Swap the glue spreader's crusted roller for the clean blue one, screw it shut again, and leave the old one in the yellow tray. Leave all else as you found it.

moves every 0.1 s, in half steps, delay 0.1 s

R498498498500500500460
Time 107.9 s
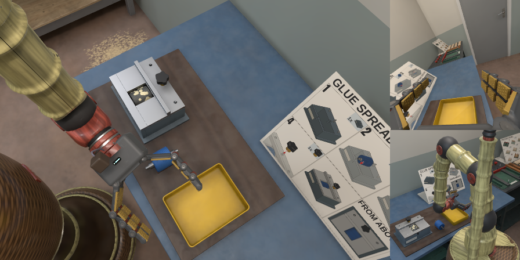C567 R495647266570530435428534439132e432523301

R497498515504504499460
R493498538512510500460
R490498567522518500500
R489502592530524498500
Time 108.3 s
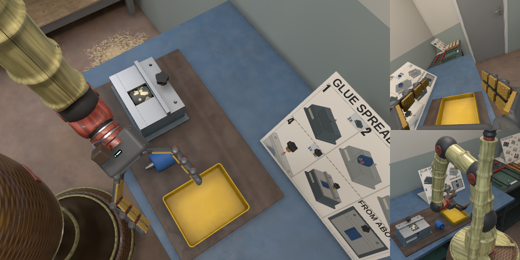C567 R494647271567533433426537444131e431523303

R486502607536530499460
R485504613543534502460
R487504612547538503460
R486504610551540502460
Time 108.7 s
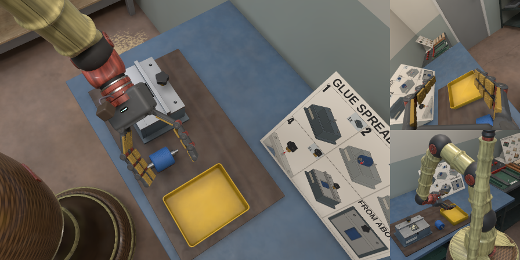C567 R492649293552550431417549473100e425518310

R486502610554540504465
R486502610556540504500
R487504612556542506500
R487504612554542508500
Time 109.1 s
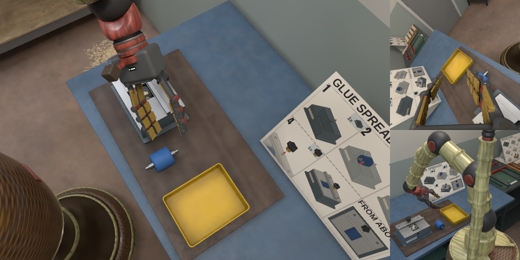C567 R489650316533574442415550516063e423513312

R489502614555542510500
R489502612555542510500
R489502612553542510500
R487500612551542511500
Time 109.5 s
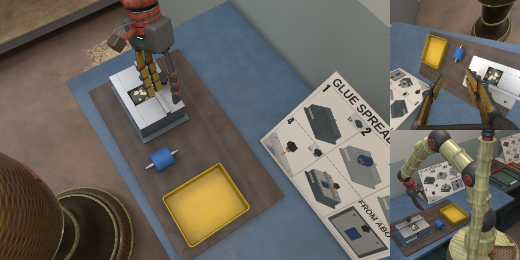C567 R487651340514593466424532556060e424511311

R487504612549542511500
R488506608545540510500
R491518581534530508500
R496534544522518506500
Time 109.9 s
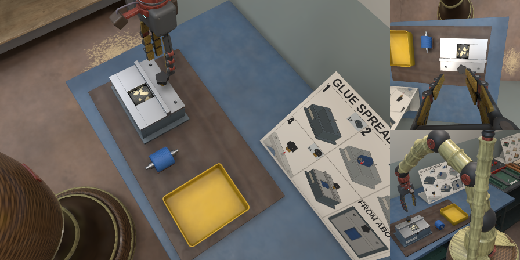C567 R484653363502600493443507582060e426512312

R498538513
R500528500
R500514498
R499506496
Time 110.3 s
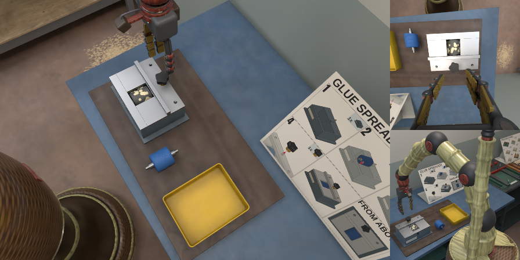C567 R484660366500600499447500585060e429516314

R499502496
hold
hold
hold
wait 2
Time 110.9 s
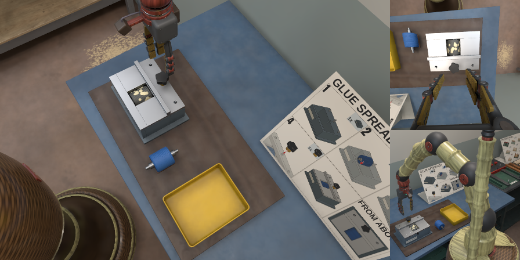C567 R484661366500600500447500585060e429517314

R497494496
hold
R499494496
hold
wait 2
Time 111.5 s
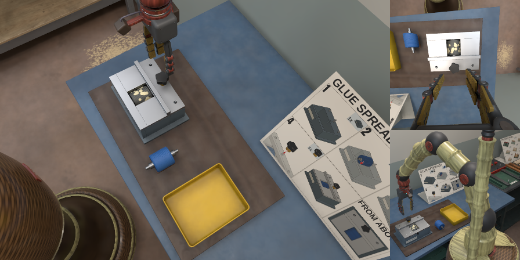C567 R484660366500600500447500585060e429516314

R495512495
R492528491
R490540488
R492542489
R492542491
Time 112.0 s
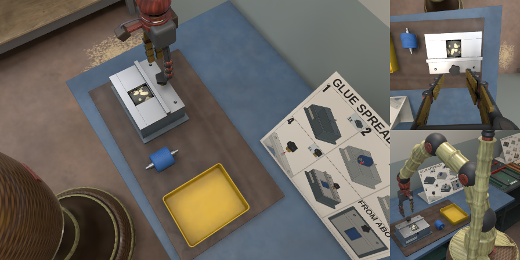C567 R483666365500600500447500585060e430519315

R497536494
R500530498
R500524498
R498514498
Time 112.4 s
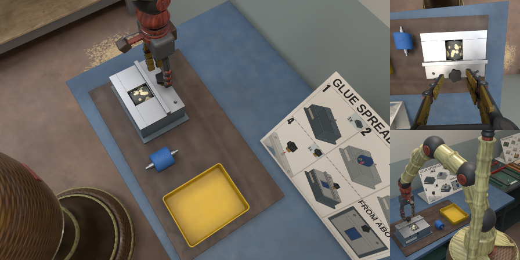C567 R482674364500600500447500585060e433523317

hold
hold
R499496496502500500465
hold
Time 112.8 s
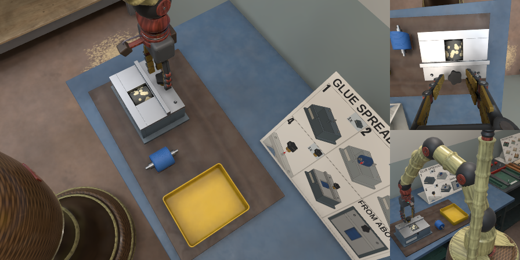C567 R482676364500600500447500585060e433525318

hold
hold
hold
hold
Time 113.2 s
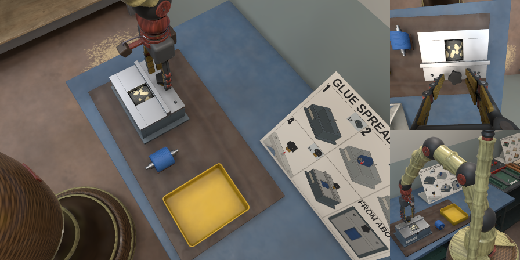C567 R482676364500600500447500585057e433525318

R500496498
hold
hold
hold
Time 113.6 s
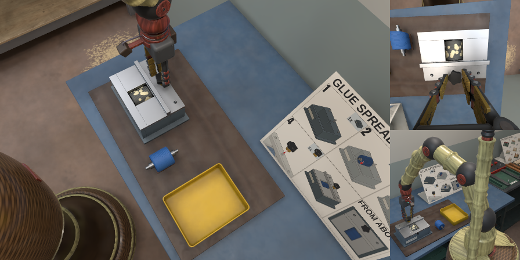C567 R482676364500600500447500585038e433524318

hold
hold
R500496498500458500500
R500496498500414498500
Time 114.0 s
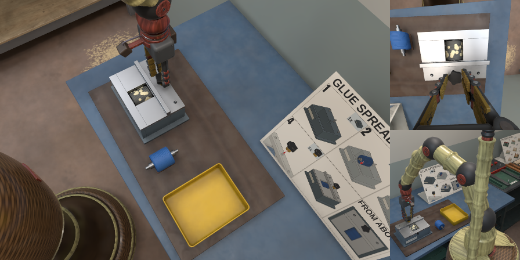C567 R482676364500600500447500585037e433525318

R500496498500392498500
R500496498500392498500
R498496500500392498500
R498496500500390498500
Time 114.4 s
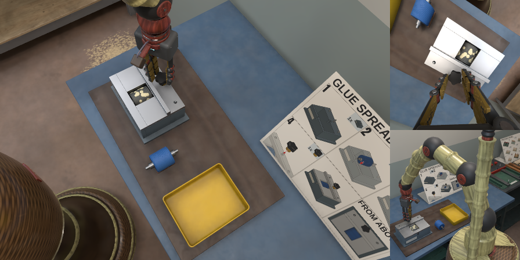C567 R482676364499600501406499533037e434525318

R498496500500390498500
R496496501500392498500
R496496499500392498500
R494496499500390498500
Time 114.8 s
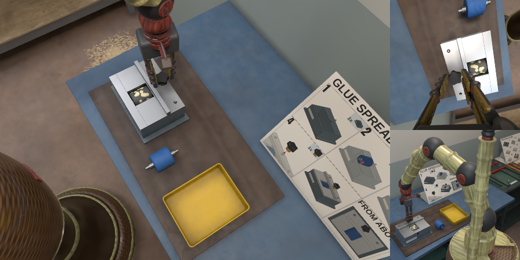C567 R483676364499600500410499457037e434525318

R494496499502390498500
R494496499502392498500
R491496498502392500500
R491496498502394500500
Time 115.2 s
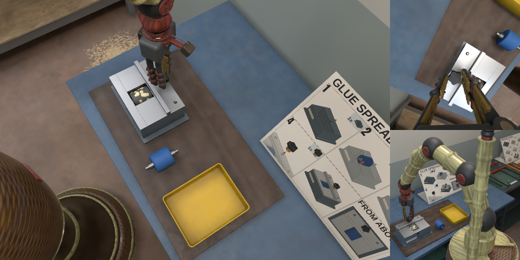C567 R483676364499600499466499406037e434525318

R491496496502404500500
R493496495502420500512
R493496495500444502500
R493496495500466502500
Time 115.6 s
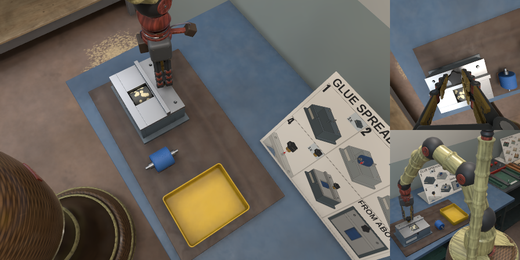C567 R483676365501600499532499405037e433525318

R493496495500484502500
hold
R497496496
hold
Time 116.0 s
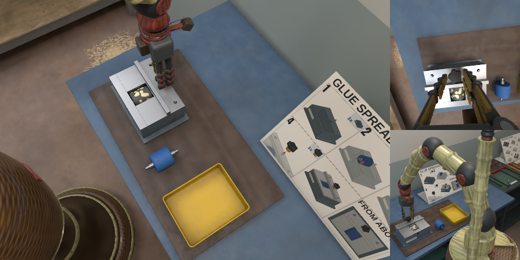C567 R482676364500600499547500412046e433524318

hold
hold
hold
hold
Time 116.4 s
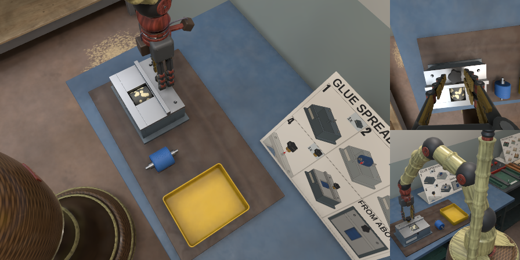C567 R482676364500600499547500412050e433525318

R497496496500550500500
R500496498500598500500
R500498498502622500500
R500498498502624500500
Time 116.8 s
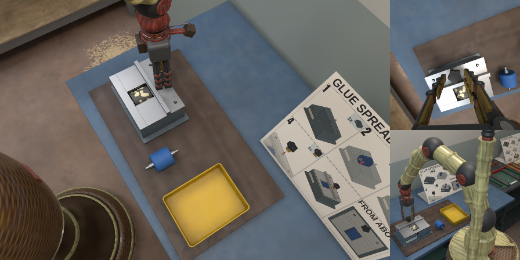C567 R482676364500600499515500401049e433525318

R499498496500624500500
R500494498500624500500
R500496498500624500500
R500496498500624500500
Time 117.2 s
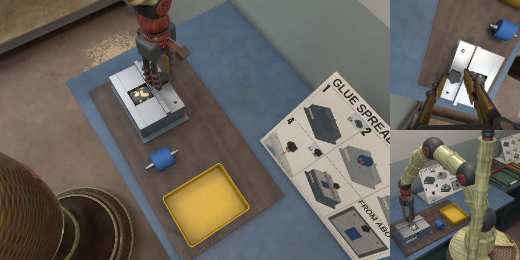C567 R482676364500600500433500425049e433525318

R500498498500624500500
R500496498502624500500
R500496498502624502500
R500496498500622502500
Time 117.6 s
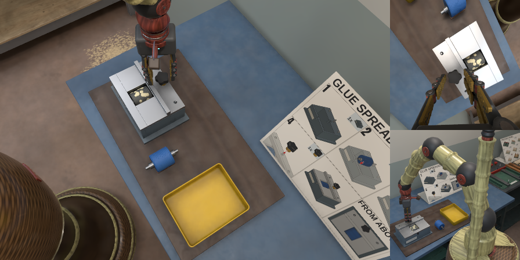C567 R482676364500600500400500505049e433525318

R500496498500622502500
R500498498500624500500
R498498498500624500500
R498498498500624500500
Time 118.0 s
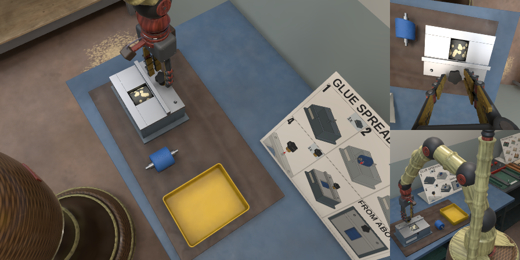C567 R482676364500600500440500580049e433524318

R500496498500624500500
R499496496502624500500
R499496496502624500500
R499496496500624502500
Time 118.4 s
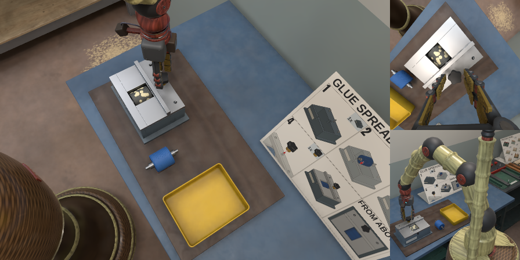C567 R482676364500600500524500597050e433524318

R500496498500624502500
R500498500500624500500
R498498498500622500500
R498496498502620500500
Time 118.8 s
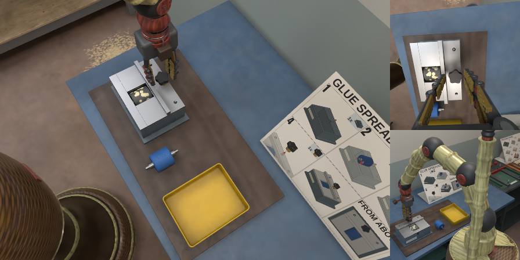C567 R482676364500600500590500543049e433525318

R499496496502604500500
R499496496500582500475
R500496498500556500500
R500498500500534500500
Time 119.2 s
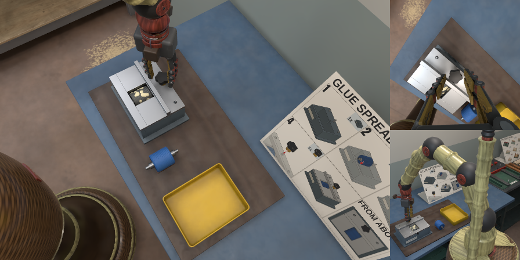C567 R482676364500600500596500470049e433524318

R500498498500516500500
hold
hold
R498496498
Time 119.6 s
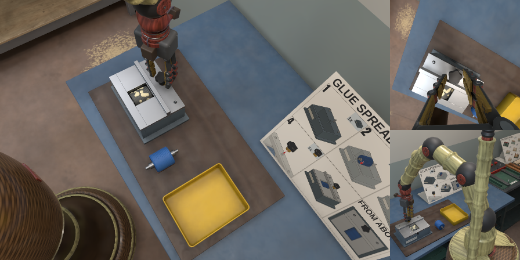C567 R482676364500600500590500455042e433525318

hold
hold
R498496498500450500500
R498496498500400500500
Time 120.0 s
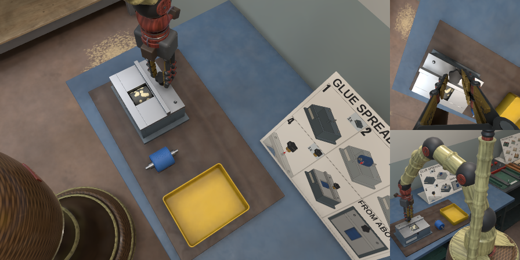C567 R482676364500600500590500455037e433525318

R498496498500376500500
R498496498500376500500
R498496498500376500500
R498496498500374498500
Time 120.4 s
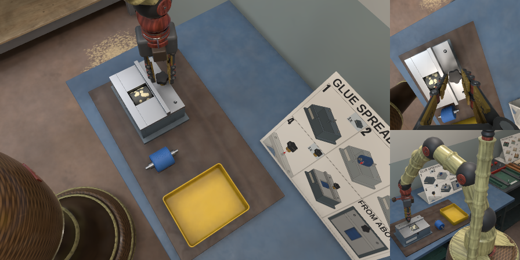C567 R482676364500600500598500520037e433525318

R496496499500374498500
R496496499500374500500
R496496499500374500500
R496496499500374500500
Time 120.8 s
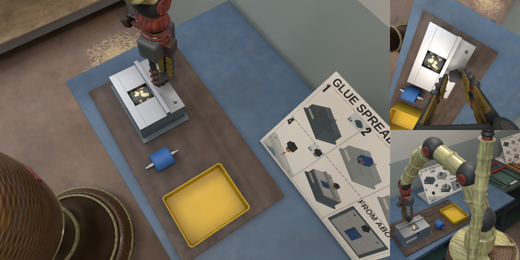C567 R483676364500600500537500593037e433524318

R495496497500374500500
R495496497500374500500
R493496497500374500500
R493496497498374500500
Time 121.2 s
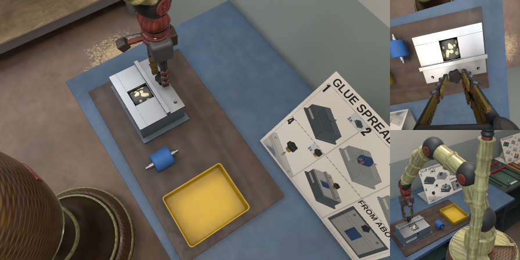C567 R483676364501600500451500587037e433524318

R495496497498376500500
R495496495498376500500
R495496495498374498500
R495496495498374498500
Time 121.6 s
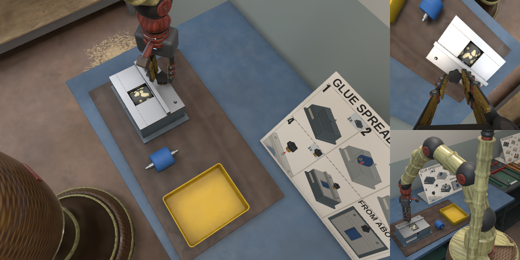C567 R483676365500600501402499517037e433524318

R495496495498374498500
R495496495500374498500
R497496494500374498500
R497496494500374498500
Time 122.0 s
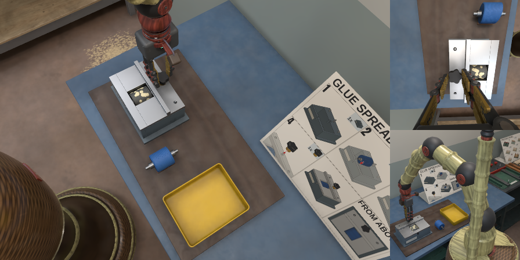C567 R482676365499600500425499434037e434524318

R497496494500374498500
R497496494500378498500
R499496496502394498500
R499496496500416500512
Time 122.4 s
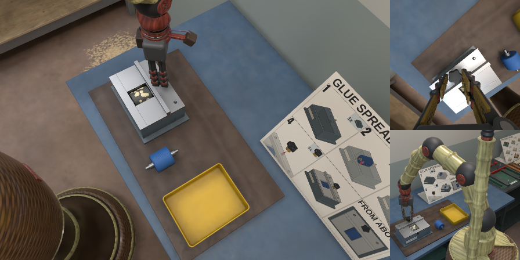C567 R482676365500600499502499400037e433524318

R499496496500442500500
R499496496500464500500
hold
R500496498502494500500
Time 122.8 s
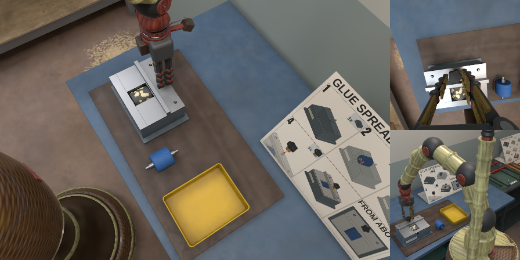C567 R482676364500600499546500411040e433524318

hold
R500498498500500500500
hold
hold
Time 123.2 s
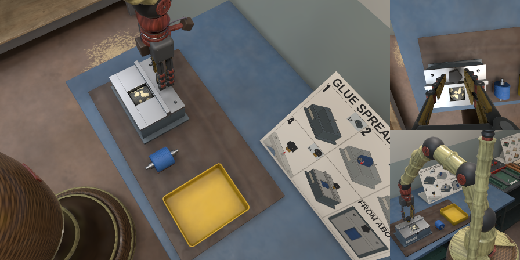C567 R482676364500600500548500412049e433524318

hold
R497496496500550500500
R499496496500598500500
R500496498500622500500
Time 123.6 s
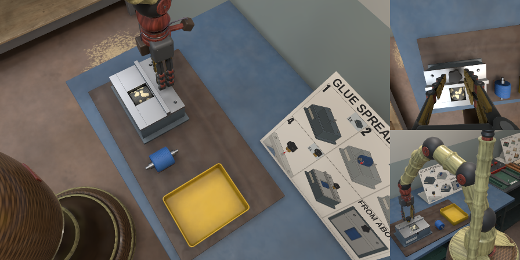C567 R482676364500600500538500407049e433524318

R500496498502624500500
R500498498502624500500
R500498498500624500500
R500496498500624500500
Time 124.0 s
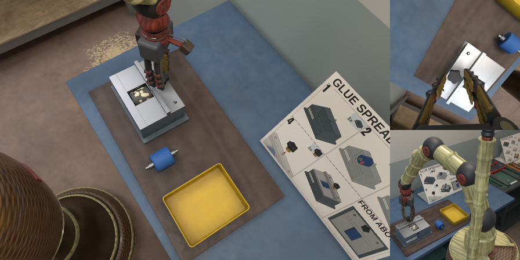C567 R482676364500600500453500412049e433524318

R500496498500624500500
R498496498500624502500
R500496498502624502500
R500496498502624500500
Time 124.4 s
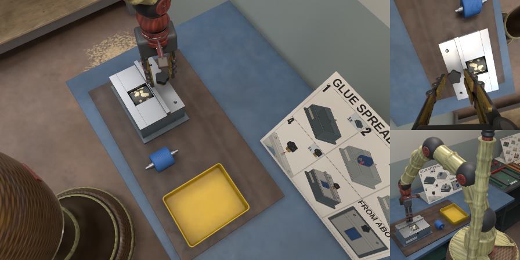C567 R482676364500600500402500481049e433524318

R499498496500622500500
R500496498500622500500
R500496498500624502500
R500496498500624502500
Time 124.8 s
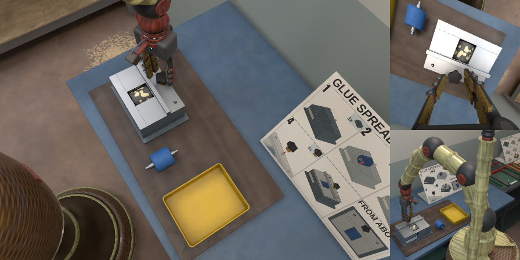C567 R482676364500600500416500554049e433524318

R500498498500624500500
R500498498500624500500
R498498498500624500500
R499496496502624500500
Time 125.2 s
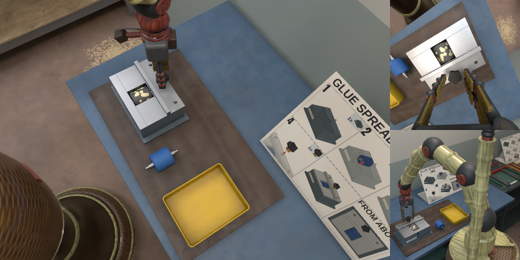C567 R482676364500600500500500600049e433524318

R500496498502624500500
R499496496502624500500
R498496498500622502500
R498496498500622502500
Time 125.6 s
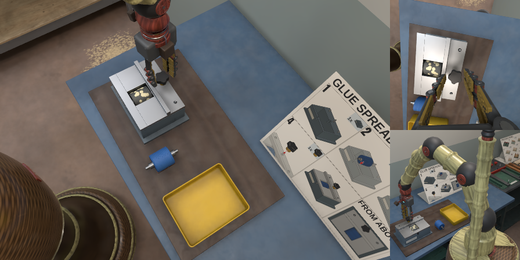C567 R482676364501600500578500563049e433524318

R500496498500620500500
R500498498500604500500
R500498498500582500476
R500498498500556500500
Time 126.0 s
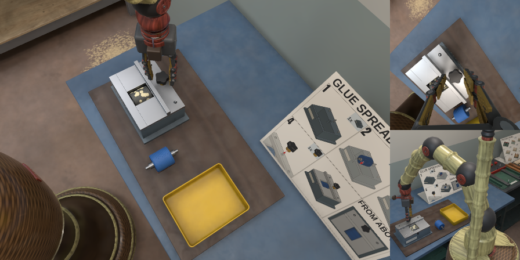C567 R482676364500600499599500485049e433524318

R500496498500534500500
R498496498502516500500
hold
hold
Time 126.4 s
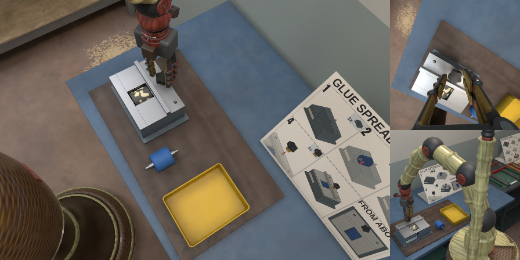C567 R482676364500600500591500458041e433524318

hold
hold
hold
R497498496500452500500
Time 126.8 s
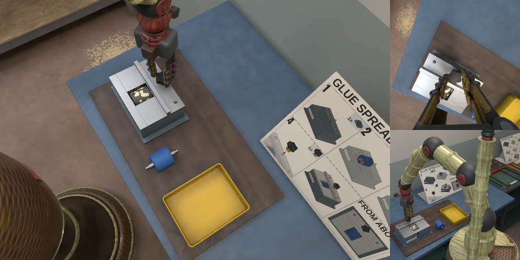C567 R482676364500600500590500457037e433524318

R497498496498402500500
R497498496498378498500
R497498496500376498500
R497498496500376498500
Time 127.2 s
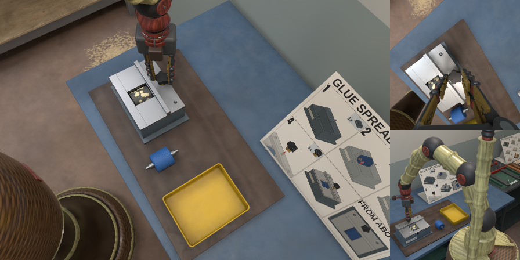C567 R482676364500600500599500510037e433524318

R498498498500374498500
R498496498500374498500
R498496498500374498500
R498498498500376498500
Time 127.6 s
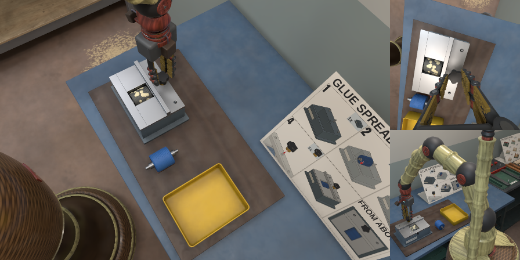C567 R482676364500600500555500583037e433524318

R498498498500376500500
R498498498500376500500
R495498497500374500500
R495498497500376500500
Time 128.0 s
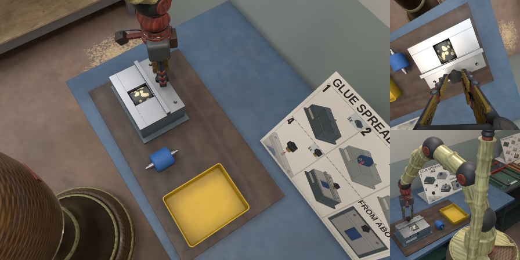C567 R482675364500600500471500596037e433524318

R495498497500376500500
R495498497500376500500
R495498497500376500500
R495498497500376500500
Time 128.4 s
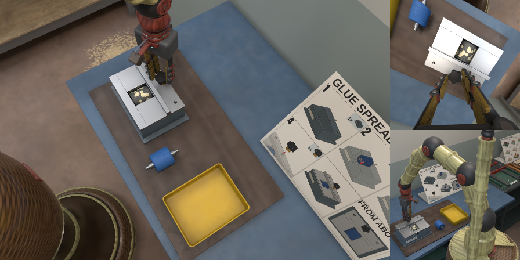C567 R483675364500600500412500548037e433524318

R495498497500376500500
R495498497500376498500
R495498497500376498500
R495498497500376498500
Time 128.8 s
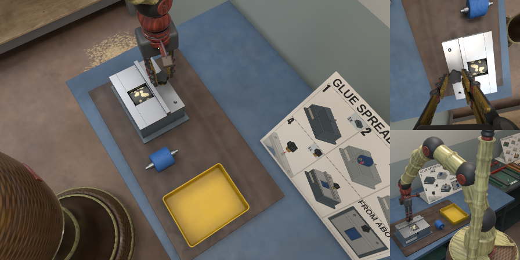C567 R483675365499600500412500452037e433524318

R495498497500376498500
R497498496500376498500
R497498496500378498500
R497498496500396500500
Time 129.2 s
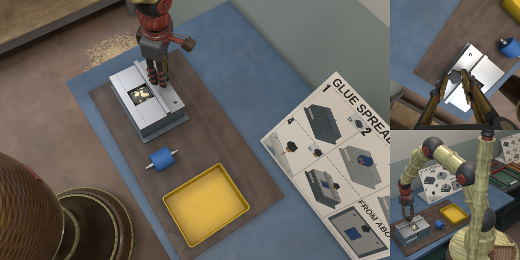C567 R482675365500600500481500402037e433524318

R497498496500418500512
R497498496500444500500
R497498496500466500500
R497498496500484500500
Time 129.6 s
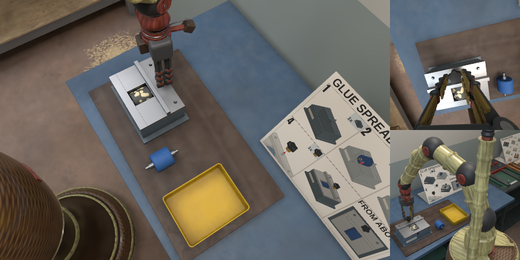C567 R482675365500600500541500409037e433524318

hold
hold
hold
hold
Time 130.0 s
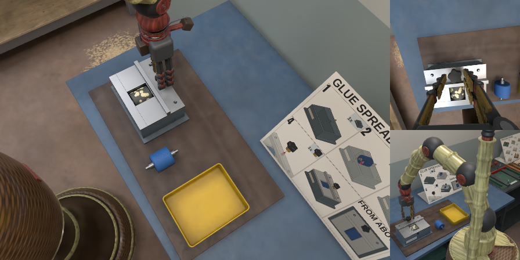C567 R482676364500600499547500412049e433524318

hold
R500496498500548500500
R500496498500598500500
R500496498502622500500
